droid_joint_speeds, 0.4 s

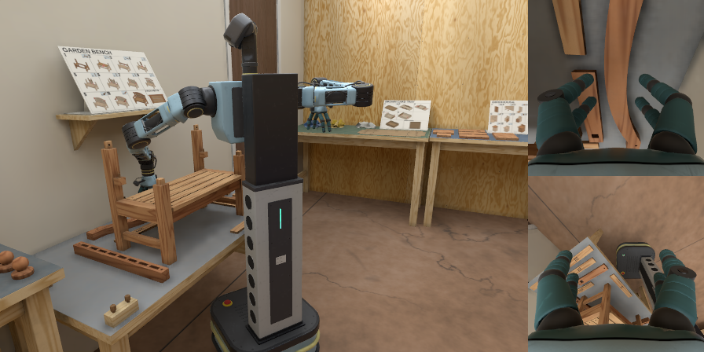R joints 91 130 -80 134 -83 98 4, 218 -469 411, 0 0 -100, -100 0 0, 112, tips 19 -66 131, 19 66 131, -19 66 131, -19 -66 131. L joints 50 49 -78 68 -108 63 53, 488 359 91, 0 0 -100, 83 55 0, 59, tips 19 38 131, 19 -37 131, -19 -37 131, -19 37 131. Torso joints 714. Base. Camera -1172 607 648, 85 -46 -27, -48 -88 -3

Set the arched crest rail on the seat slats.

[0.00, 0.00, 0.00, 0.00, 0.00, 0.00, 0.00, 0.00, 0.000, 0.000, 0.000, 0.000, 0.000, 0.000, 0.000, 0.000, 0.000, 0.000, 0.000, 0.000, -0.11, -0.26, -0.01, -0.46, 0.03, -0.20, -0.19, 0.47, 0.000, 0.000, 0.000, 0.000, 0.000, 0.000, 0.000, 0.000, 0.000, 0.000, 0.000, 0.000, 0.000, 0.000, 0.000, 0.000]
